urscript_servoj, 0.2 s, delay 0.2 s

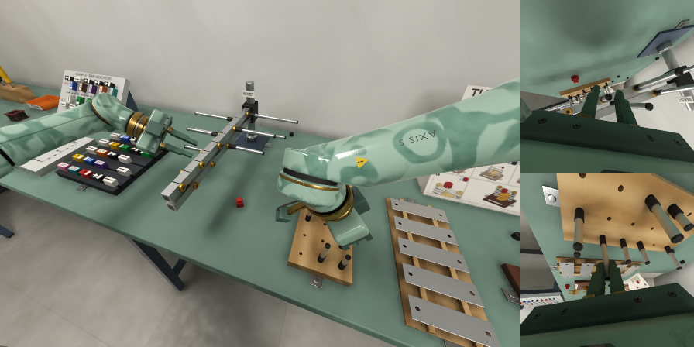R joints 132 4 -116 111 -121 114 -56, 457 -92 93, 26 -52 -81, 89 45 0, 9. L joints 89 71 -78 80 -60 77 -136, 582 348 112, 27 -81 -52, 87 -4 50, 28. Torso joints 195. Base. Head 17 43. Camera 212 25 432, 70 22 -68, 29 -96 0
servoj([2.2990, 0.0758, -2.0325, 1.9449, -2.1101, 1.9926, -0.9786]) # right
rq_move(233) # right
servoj([1.5550, 1.2457, -1.3531, 1.3976, -1.0397, 1.3497, -2.3784]) # left
rq_move(190) # left
set_torso([0.195])
set_base([0.000, 0.000, 0.0000])
set_head([0.2989, 0.7502])

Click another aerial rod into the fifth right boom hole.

servoj([2.3148, 0.0799, -2.0255, 1.9456, -2.0996, 1.9980, -0.9906]) # right
rq_move(254) # right
servoj([1.5588, 1.2701, -1.3428, 1.4511, -1.0323, 1.3278, -2.3451]) # left
